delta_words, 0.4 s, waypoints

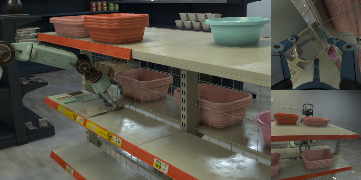R -118 492 1676, 51 78 36, 80 -28 -52, 92, tips 0 -61 147, 38 22 147, -47 31 147. Camera 534, -1 26 97, 100 4 0

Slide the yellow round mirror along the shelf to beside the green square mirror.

R left 46 down 1 away 63 tipaway 0 close 15t500505500i500500500m505493500
